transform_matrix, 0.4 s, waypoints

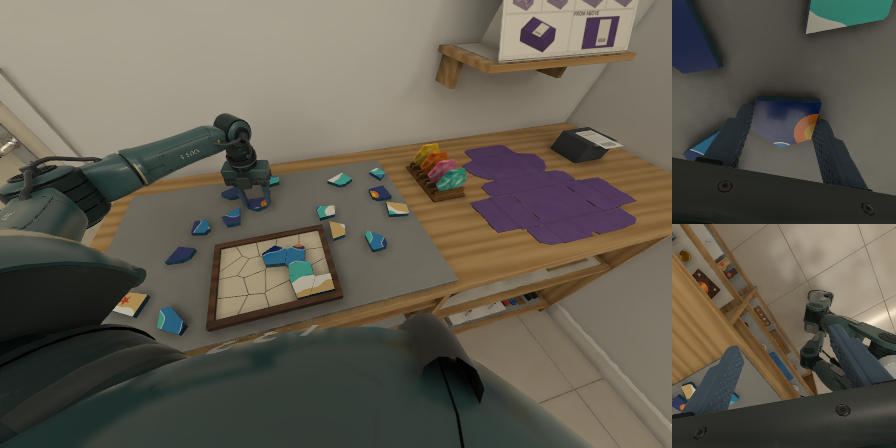R 311 -345 337, -1 0 -100, -96 -27 1, 80. L 499 406 30, 0 0 -100, 37 -93 0, 56. Base. Head 19 48. Camera 104 26 485, 63 22 -74, 33 -94 0
right matrix: 0.272 -0.962 -0.012 0.311 -0.962 -0.272 0.000 -0.345 -0.003 0.012 -1.000 0.337; gripper: 0.080
left matrix: 0.931 0.366 0.003 0.499 0.366 -0.931 0.000 0.406 0.002 0.001 -1.000 0.030; gripper: 0.056
base: 0.000 0.000 0.000
head: 0.335 0.839

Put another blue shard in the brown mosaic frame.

left matrix: 0.931 0.366 0.003 0.498 0.366 -0.931 -0.001 0.405 0.003 0.002 -1.000 0.047; gripper: 0.047
head: 0.334 0.838
